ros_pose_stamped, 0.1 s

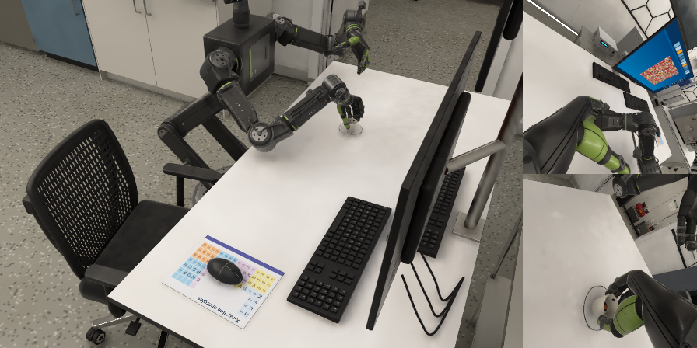R 507 -39 43, 32 2 -95, -8 100 0, 35, tips 15 21 124, 21 70 126, 4 71 126, -12 65 122, -27 66 109. L 444 52 248, -18 -96 -22, -93 9 37, 96, tips 15 12 123, 21 -106 124, 4 -106 125, -13 -107 122, -28 -104 102. Camera 925 -1484 994, -37 68 -63, 88 48 0
right_pose: {position: {x: 0.5073, y: -0.0392, z: 0.0430}, orientation: {x: -0.039, y: 0.986, z: 0.006, w: 0.163}}
right_gripper: {position: 0.0352}
right_thumb: {thumb_x: 0.0151, thumb_y: 0.0206, thumb_z: 0.1245}
right_index: {index_x: 0.0207, index_y: 0.0703, index_z: 0.1257}
right_middle: {middle_x: 0.0037, middle_y: 0.0712, middle_z: 0.1260}
right_ring: {ring_x: -0.0124, ring_y: 0.0648, ring_z: 0.1219}
right_little: {little_x: -0.0271, little_y: 0.0663, little_z: 0.1091}
left_pose: {position: {x: 0.4439, y: 0.0523, z: 0.2484}, orientation: {x: 0.604, y: -0.494, z: 0.300, w: 0.548}}
left_gripper: {position: 0.0960}
left_thumb: {thumb_x: 0.0150, thumb_y: 0.0120, thumb_z: 0.1231}
left_index: {index_x: 0.0211, index_y: -0.1056, index_z: 0.1242}
left_middle: {middle_x: 0.0040, middle_y: -0.1062, middle_z: 0.1253}
left_ring: {ring_x: -0.0126, ring_y: -0.1069, ring_z: 0.1215}
left_little: {little_x: -0.0282, little_y: -0.1044, little_z: 0.1022}

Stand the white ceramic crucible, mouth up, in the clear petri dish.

right_pose: {position: {x: 0.5074, y: -0.0393, z: 0.0390}, orientation: {x: -0.039, y: 0.986, z: 0.006, w: 0.162}}
right_gripper: {position: 0.0202}
right_thumb: {thumb_x: 0.0152, thumb_y: 0.0331, thumb_z: 0.1223}
right_index: {index_x: 0.0203, index_y: 0.0641, index_z: 0.1245}
right_middle: {middle_x: 0.0040, middle_y: 0.0652, middle_z: 0.1246}
right_ring: {ring_x: -0.0123, ring_y: 0.0640, ring_z: 0.1217}
right_little: {little_x: -0.0271, little_y: 0.0661, little_z: 0.1091}
left_pose: {position: {x: 0.4439, y: 0.0524, z: 0.2483}, orientation: {x: 0.604, y: -0.495, z: 0.301, w: 0.548}}
